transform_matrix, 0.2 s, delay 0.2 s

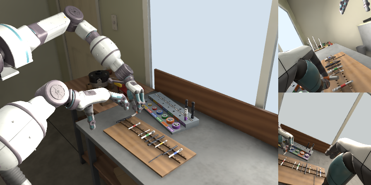R 578 162 282, 12 38 -92, 58 72 37, 119, tips 21 -14 152, 30 130 154, 6 130 154. L 524 527 95, 30 -37 -88, -81 39 -44, 0, tips 21 -43 153, 24 -70 155, 9 -55 79. Base. Camera 1068 -556 790, -40 81 -44, 91 42 -5
right matrix: -0.807 0.579 0.119 0.578 0.575 0.724 0.380 0.162 0.134 0.375 -0.918 0.282; gripper: 0.119; thumb: 0.021 -0.014 0.152; index: 0.030 0.130 0.154; middle: 0.006 0.130 0.154
left matrix: -0.503 -0.812 0.296 0.524 -0.844 0.387 -0.372 0.527 0.187 -0.437 -0.880 0.095; gripper: 0.000; thumb: 0.021 -0.043 0.153; index: 0.024 -0.070 0.155; middle: 0.009 -0.055 0.079
base: 0.000 0.000 0.000

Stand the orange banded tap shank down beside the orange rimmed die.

right matrix: -0.807 0.579 0.119 0.578 0.576 0.725 0.379 0.162 0.133 0.374 -0.918 0.282; middle: 0.006 0.130 0.155
left matrix: -0.501 -0.559 0.661 0.582 -0.836 0.509 -0.204 0.561 -0.222 -0.655 -0.722 0.108; thumb: 0.022 -0.058 0.148; index: 0.026 -0.056 0.150
